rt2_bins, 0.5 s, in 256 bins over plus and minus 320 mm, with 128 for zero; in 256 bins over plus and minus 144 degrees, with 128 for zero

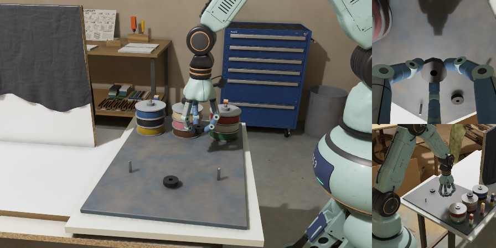R 433 -37 158, 0 1 -100, -27 96 0, 33, tips 0 -25 146, 21 12 146, -21 12 146. Base. Camera 411 840 554, 6 -91 -41, -100 -7 2

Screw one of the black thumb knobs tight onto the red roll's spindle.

0 104 87 147 128 128 128 223 128 128 128 128 128 128 128 128 128 128 128 128
